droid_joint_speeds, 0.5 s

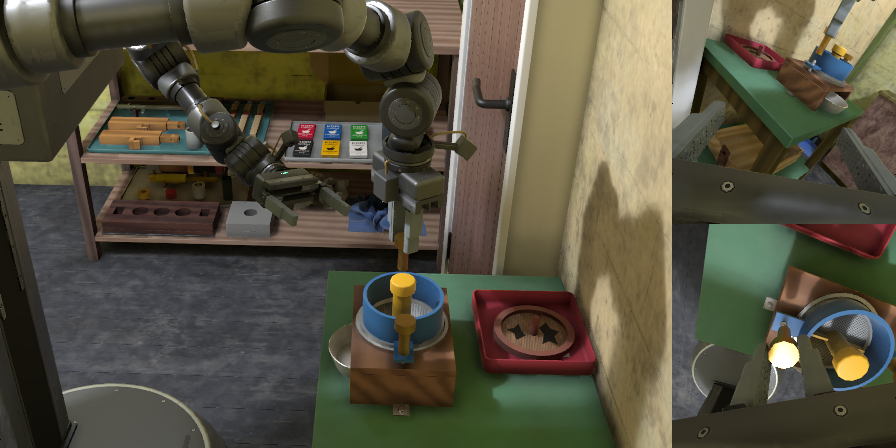R joints 101 2 -127 77 -56 18 -45, 582 -85 160, 0 0 -100, 53 -85 0, 27. L joints 3 43 -53 102 8 12 -138, 444 146 61, 67 -74 -9, -71 -67 22, 110. Torso joints 705. Camera 525 -1077 793, -3 85 -52, 100 4 0

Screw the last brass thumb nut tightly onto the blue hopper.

[0.02, -0.01, -0.05, 0.01, 0.06, 0.02, -1.97, 1.00, 0.00, 0.00, 0.00, 0.00, 0.00, 0.00, 0.00, 0.00, 0.001]
